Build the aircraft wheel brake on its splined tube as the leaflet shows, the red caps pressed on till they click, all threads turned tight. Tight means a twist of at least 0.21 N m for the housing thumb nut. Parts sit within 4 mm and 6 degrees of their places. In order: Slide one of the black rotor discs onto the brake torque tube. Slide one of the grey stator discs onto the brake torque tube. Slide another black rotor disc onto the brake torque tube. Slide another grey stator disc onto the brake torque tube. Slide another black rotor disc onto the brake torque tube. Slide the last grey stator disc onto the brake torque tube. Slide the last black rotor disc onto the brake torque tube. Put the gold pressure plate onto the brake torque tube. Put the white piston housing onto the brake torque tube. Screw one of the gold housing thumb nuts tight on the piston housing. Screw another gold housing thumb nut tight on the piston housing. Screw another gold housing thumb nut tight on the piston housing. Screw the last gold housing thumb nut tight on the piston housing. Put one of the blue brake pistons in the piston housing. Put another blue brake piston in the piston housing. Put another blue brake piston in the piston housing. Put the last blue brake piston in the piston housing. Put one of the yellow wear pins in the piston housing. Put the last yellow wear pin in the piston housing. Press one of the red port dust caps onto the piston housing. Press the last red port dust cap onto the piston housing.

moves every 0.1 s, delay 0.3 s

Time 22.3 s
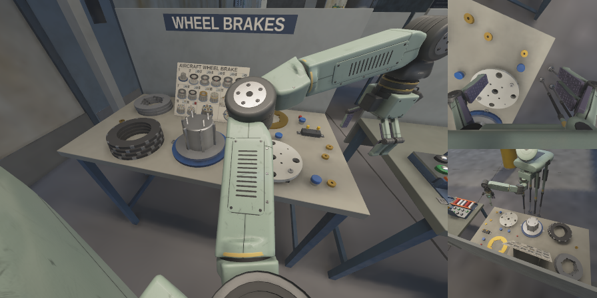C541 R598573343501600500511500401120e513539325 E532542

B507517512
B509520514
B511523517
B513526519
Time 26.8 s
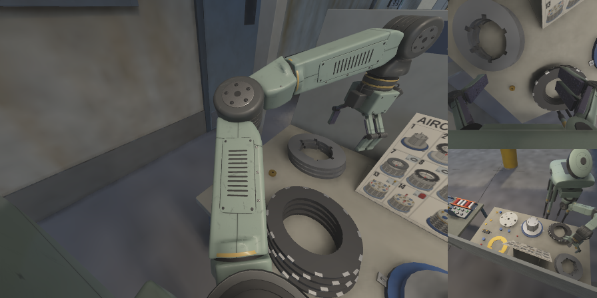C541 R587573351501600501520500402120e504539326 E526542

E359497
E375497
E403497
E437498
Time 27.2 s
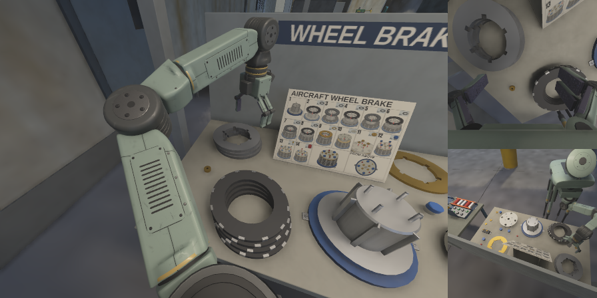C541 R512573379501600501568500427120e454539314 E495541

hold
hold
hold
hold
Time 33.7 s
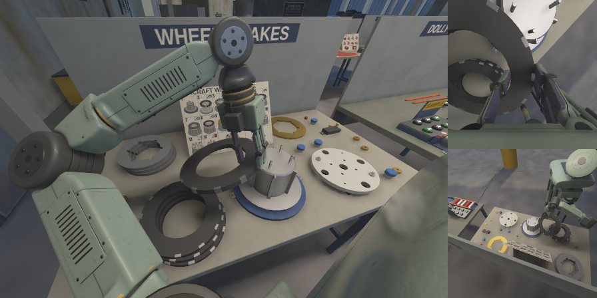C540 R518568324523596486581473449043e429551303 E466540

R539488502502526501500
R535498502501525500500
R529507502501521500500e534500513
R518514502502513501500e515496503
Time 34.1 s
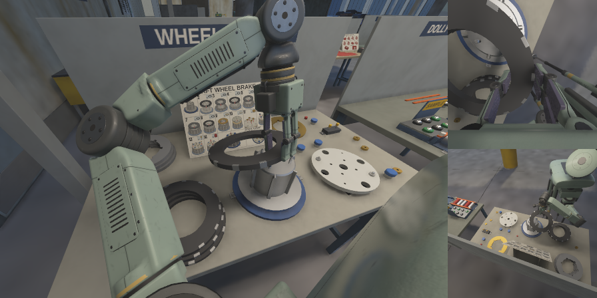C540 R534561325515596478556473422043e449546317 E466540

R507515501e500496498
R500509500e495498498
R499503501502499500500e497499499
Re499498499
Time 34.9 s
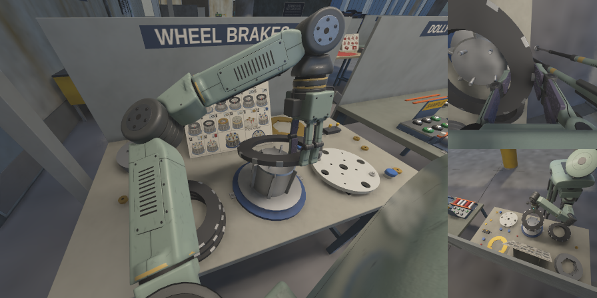C540 R548566326508596474528472408043e463546323 E466540

R500504500504500501500
R500511499506500502500
R500514498507500502500
R501515498509500502500
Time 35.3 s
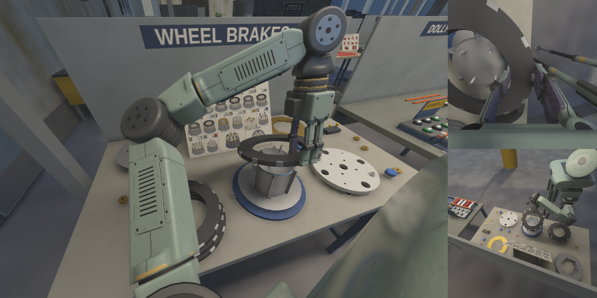C540 R548566326508596475529473408043e463546323 E466540

R501516496510500503500
R501516495511500503500
R501513495510500503500
R501510496509500503500
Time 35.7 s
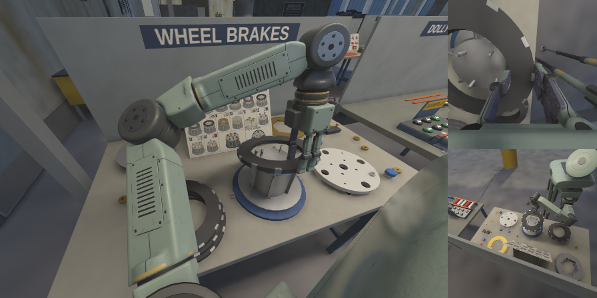C540 R548573325506598483529482406043e461546322 E466540

R501505497
hold
hold
hold
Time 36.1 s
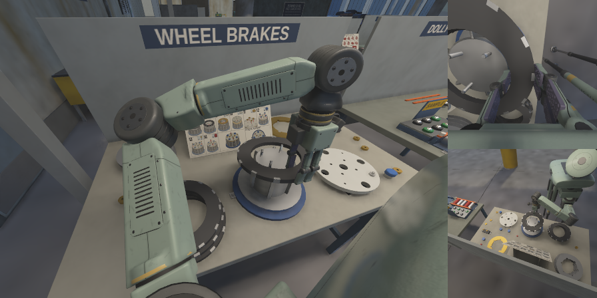C540 R548580323502600495529494405043e461545322 E466540

R500499500503500501500
R500501499505500502500
R500502499505500502500
R501502499505500501500
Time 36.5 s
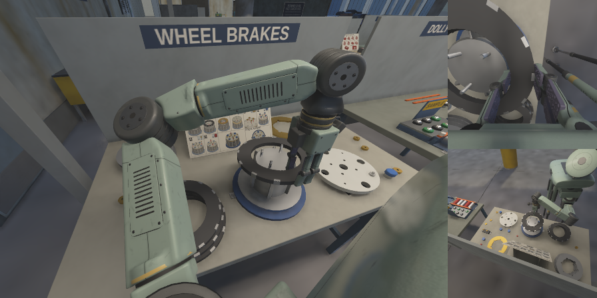C540 R549581323502600495530495405043e461545321 E466540

R500502499505500501500
R500502498505500502500
R501502499505500502500
R501503499505500501500
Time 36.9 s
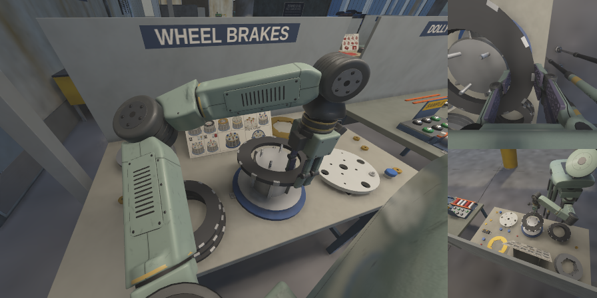C540 R549582322501600499530499404043e461544321 E466540

R500502499505500501500
R499502499505500502500
R500502499505500502500
R501503499506500502500
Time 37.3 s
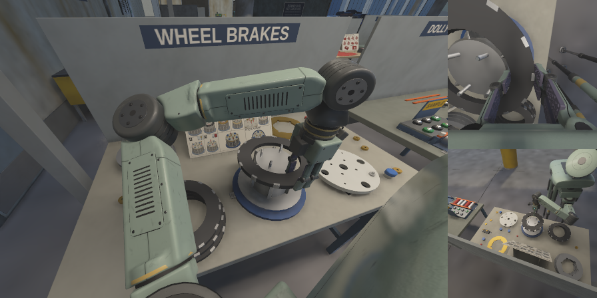C540 R549584322500600504529504405043e461543321 E466540

R500501499
R500499499
hold
R500498500
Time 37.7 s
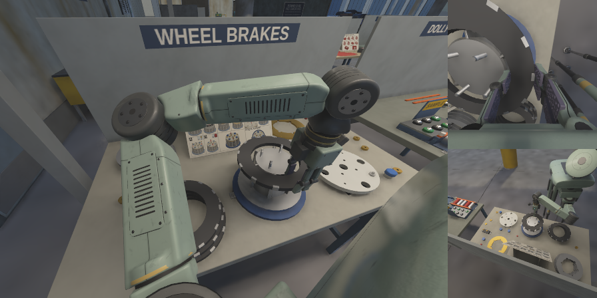C540 R549586322498600508530509405043e462542321 E466540

hold
R499498502
R498498506
R497498508
R497498509
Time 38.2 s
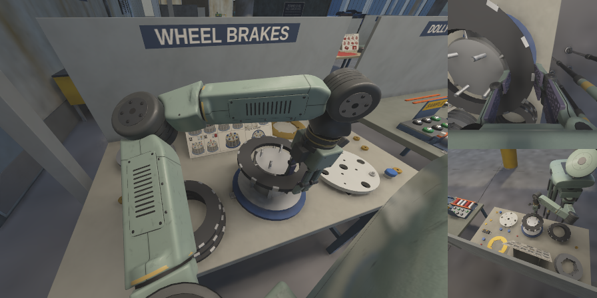C540 R549587321498600509529509405043e462542321 E466540

R497500509502499501510
R497501509503499501505
hold
R498503505
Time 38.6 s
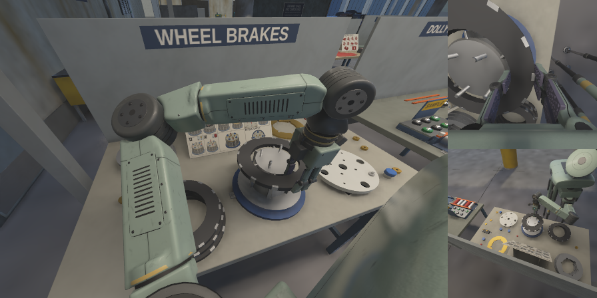C540 R549587322498600507529507405043e461543321 E466540

R498502505506500502500
R498501504512500504500
R499500503516499506500
R499500503517499506500e512484495
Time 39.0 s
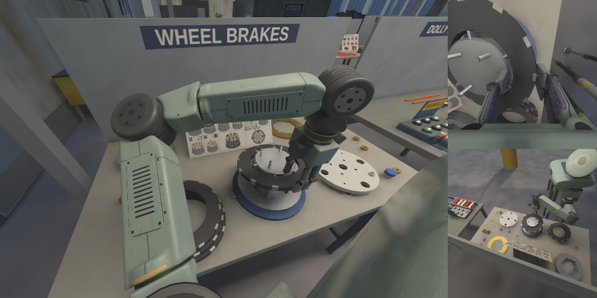C540 R549586323498600507529508405050e461543321 E466540

R499501501517500506480e515493501
R500502499517500506500e518498504
R500507498513499505500e517500505
R499515501507499503500e509504505
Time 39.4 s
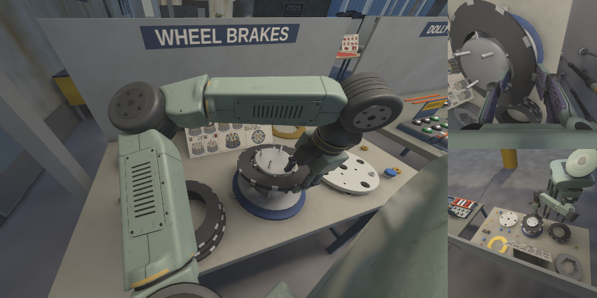C540 R549585322493596525529526408050e464537319 E466540

R498522505
R496526508502500501500
R496526508
R497527507
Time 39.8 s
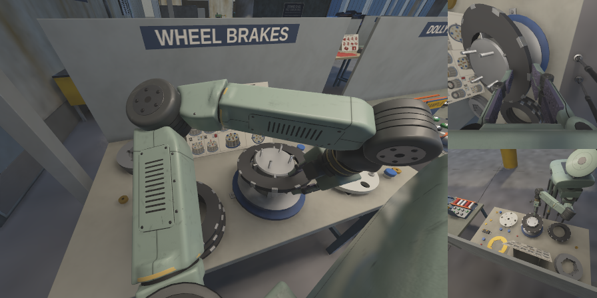C540 R550587320488591540527542413033e471537321 E466540

R497528507
R497527507
R497525507
R497522507
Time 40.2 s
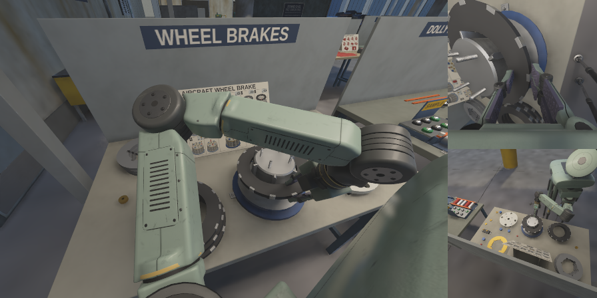C540 R550597319488591540527542413033e471540323 E466540

R497518506
R497514506
R497511506500499500505
R497511506
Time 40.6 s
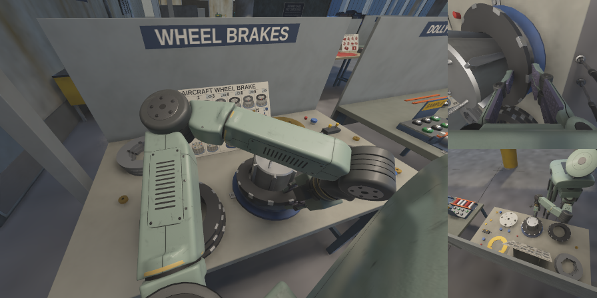C540 R550606319488590541527543414033e473543324 E466540

R497510506
hold
hold
R497504507500500501500
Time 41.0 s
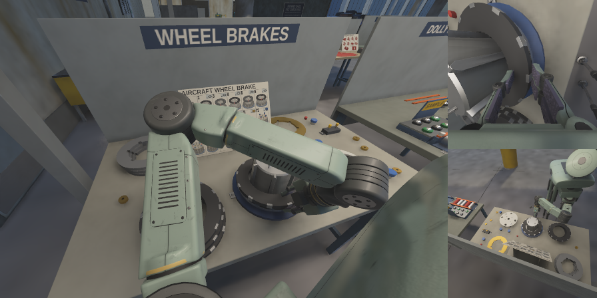C540 R550610320488590542527544414034e473544325 E466540

R497504507
hold
hold
R499502498
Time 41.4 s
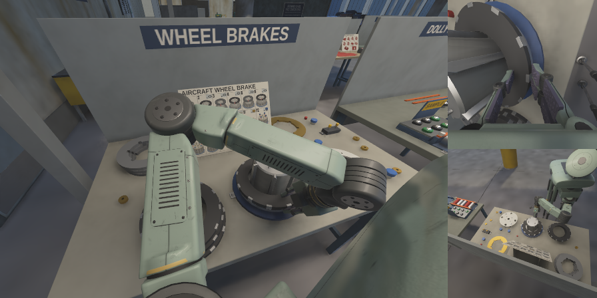C540 R550611319487590542526544414033e474544325 E466540

R502500490499499499500e505503502
R504494486489499497508
R503484486481500494539
R500469489480500494500
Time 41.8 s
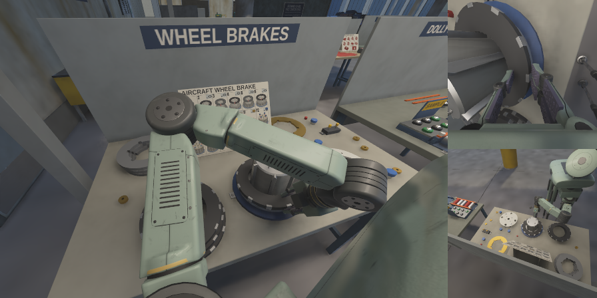C540 R550611319487590542526544414032e474544325 E466540

R495458491483499495500
R484453490490497497500
R472456490496495499500e474489487
R457475492499492500500e463499485
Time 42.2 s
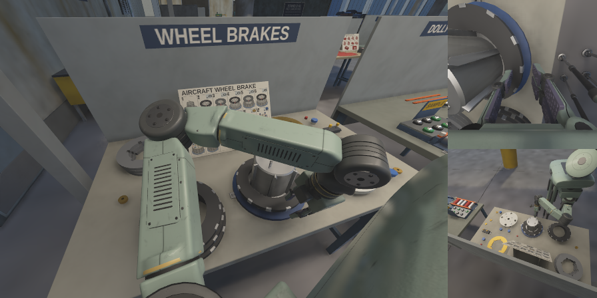C540 R551604313493597522529523407041e469548325 E466540

R446497498500490501500e448507479
R443508511500488501500e441502467
R444509523499487501500e443506464
R447508531499487501500e450503461
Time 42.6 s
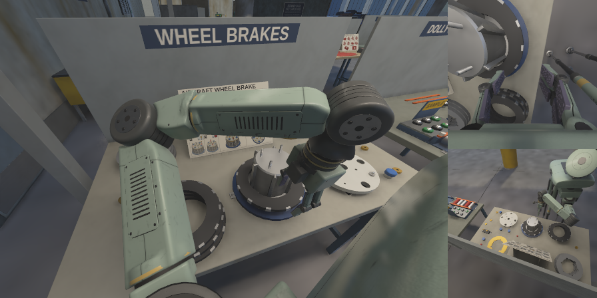C540 R539587309496599513537514408068e456547321 E466540

R450509535499488501500e459503463
R451509536500489501500e465502464
R451509536500489500500e471499464
R450508537501489500500
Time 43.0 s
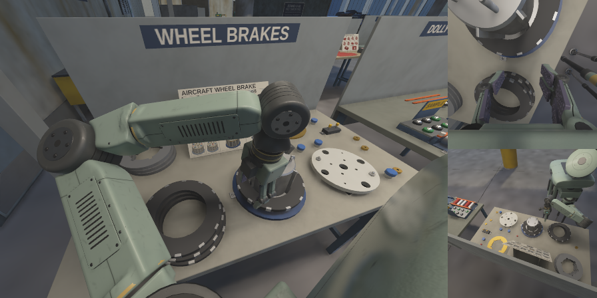C540 R516590318494599511553513416068e432549305 E466540

R450508537501489501500
R451509536500489501500
R452508536500489500500
R451508537500489500500e492504488
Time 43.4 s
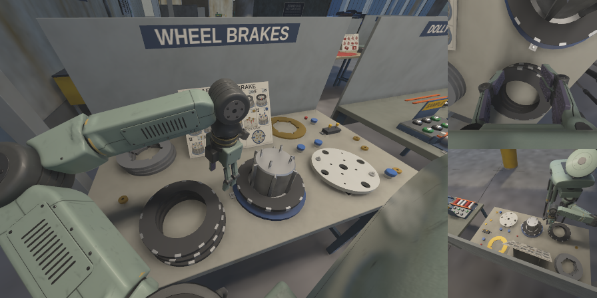C540 R494594334492599509566512426068e418551291 E466540

R452508536501489501500e497492489
R451508537501489501500e499494494
R450508537501489500500
R451509537501489500500
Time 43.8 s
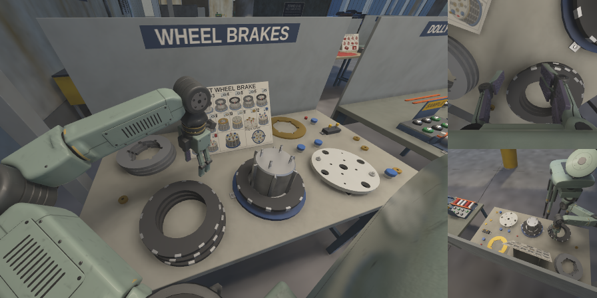C540 R473598349492599507577511438068e413554285 E466540

R452509537501489501500
R456509535500489501500
R461510530500490501500
R472509522501493501500
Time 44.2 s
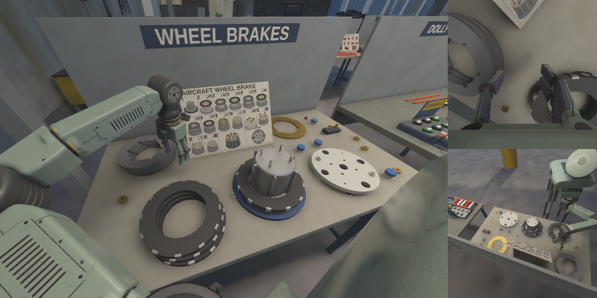C540 R452601365491599506587511452068e413555284 E466540

R482507515
R492504508501499501500
hold
hold
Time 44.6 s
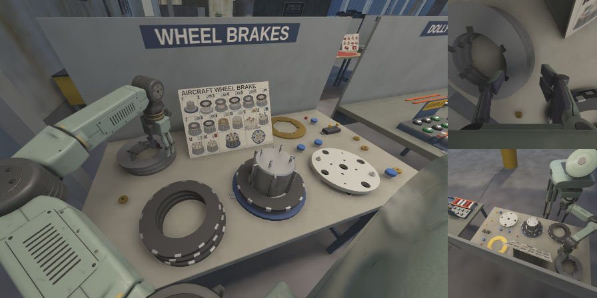C540 R434605377490599503593511465068e415557289 E466540

hold
hold
hold
hold
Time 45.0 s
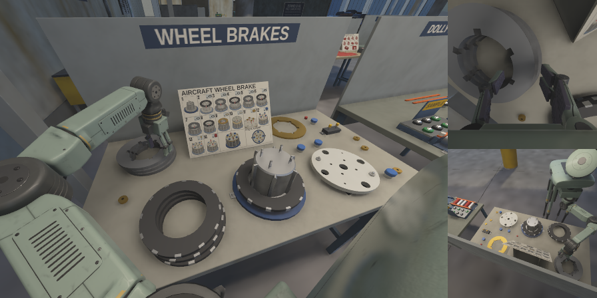C540 R432606379489599504593512466068e416558291 E466540

hold
R500508501500500499494
R500516502
R500519502
R501516501
R501510500
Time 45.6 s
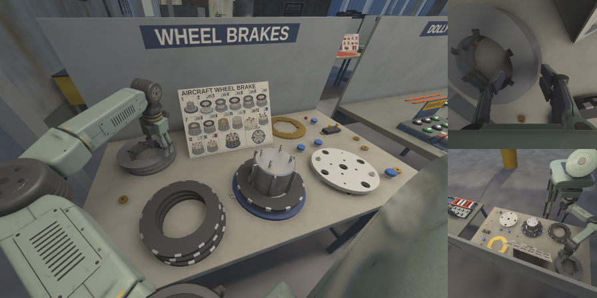C540 R432608380490599504593511466066e415558291 E466540

hold
hold
hold
R500500500500500500473
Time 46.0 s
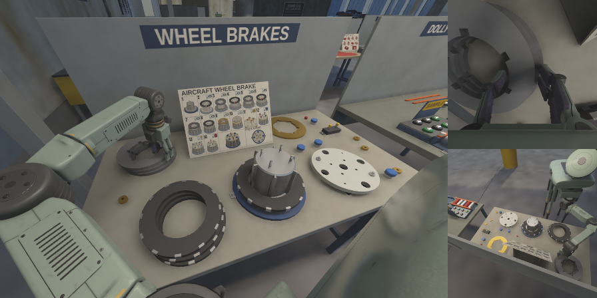C540 R433614380490599504593511466062e415562291 E466540

hold
hold
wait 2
R500500500
hold
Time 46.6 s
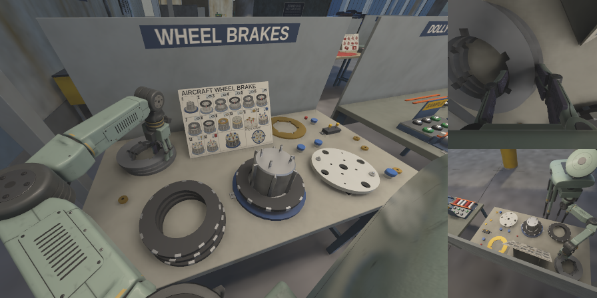C540 R433614380490599504593511466051e415562291 E466540

hold
hold
R500499500
R499494501499500498500
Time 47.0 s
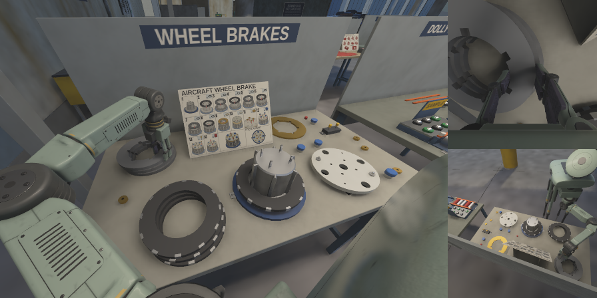C540 R432614380490599504593511466046e415562291 E466540

R498487501497500493500
R495476502495500488500
R492467503494500483500
R492460502494501483500e514489515
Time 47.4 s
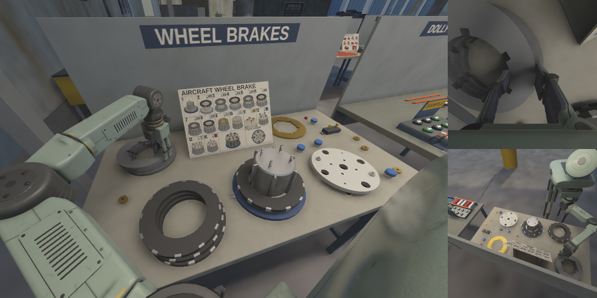C540 R432613380492600503594508465046e415562291 E466540

R495454500495501487500e517480512
R506453493498502494500e511476504
R521458482500506499500e500479489
R530465473501509502500e493482481
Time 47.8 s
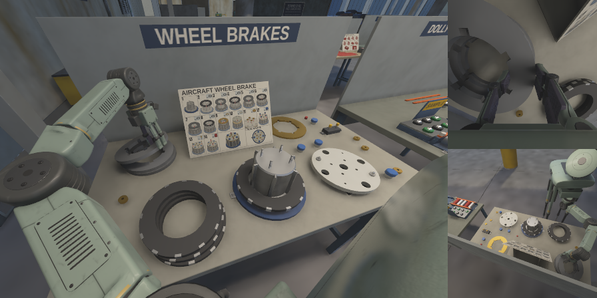C540 R430598381519598493591480465046e419560296 E466540

R532468471500509502500e494482480
R534470470500509501500e496483483
R535470470500509501500e498483485
R535474470501509501500
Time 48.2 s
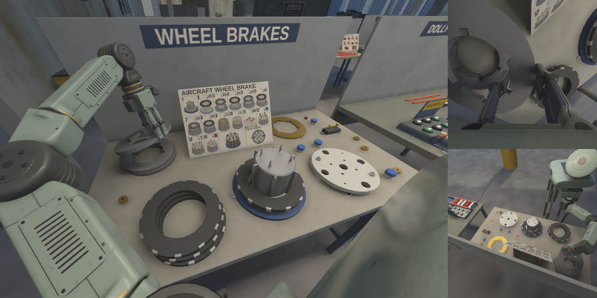C540 R439582372522597490587476457046e421552294 E466540

R538480468501509501500
R541487467500509501500
R542491468500509501500
R546492472501510501500
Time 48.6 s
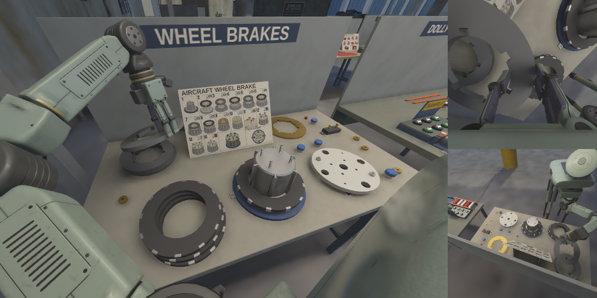C540 R454571359520597487580476445046e419545287 E466540

R549492477501511501500
R551493482501512501500
R551494485501511501500e515496520
R552493487501510501500
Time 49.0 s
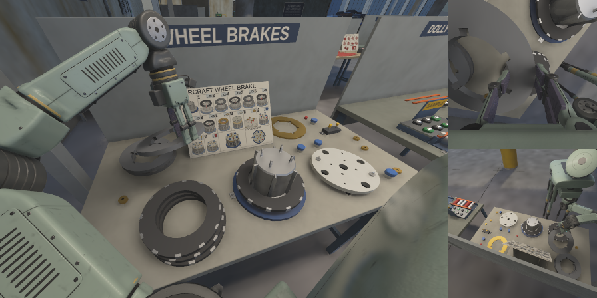C540 R473567347518597484572475435046e419542284 E466540

R551493488502510501500
R553493487502511500500
R551493488502510500500
R552493488501510500500
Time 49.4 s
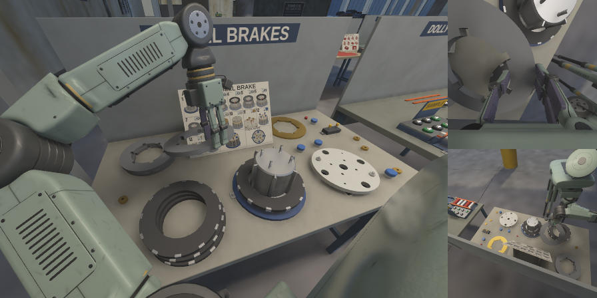C540 R496565340515597480560475424046e425540292 E466540

R551493488501510501500e534494525
R551493488502511501500e536496525
R552493487502512500500e540496524
R550496488502511500500e541504527
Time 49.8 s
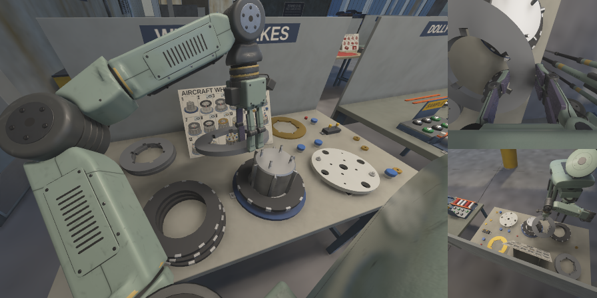C540 R518563334512597478547475415046e437535302 E466540

R546502489502508500500e538506523
R534509492501505500500
R516515496
R504514499
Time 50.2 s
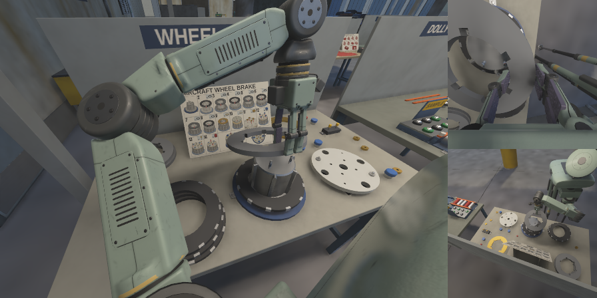C540 R540561329508597477532476408046e454536314 E466540

R499506501
R499500501
hold
hold
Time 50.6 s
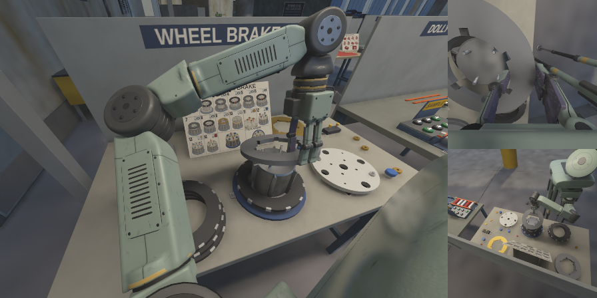C540 R547567327507597476529475408046e461538318 E466540

R499498500503500501500
hold
hold
hold
R501505499505500501500
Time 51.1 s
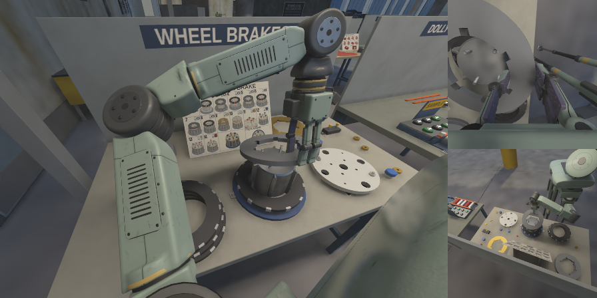C540 R547567327507597477529476407046e461538318 E466540

R501513497508500502500
R501517495509500503500
R502518495509500503500
R502518495511500504500e501503502
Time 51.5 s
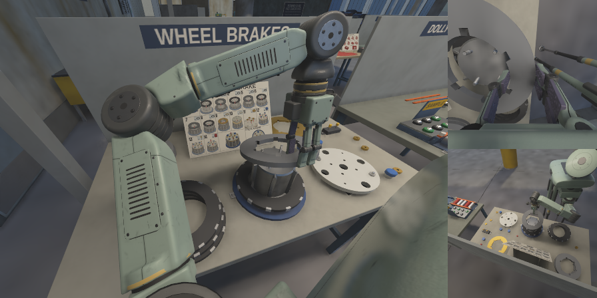C540 R547569327506598481529480407046e460538318 E466540

R501517495513500504500e504508506
R501514496512501504500e502503503
R501511497510501503500e502496499
R500505498506500502500e501494497
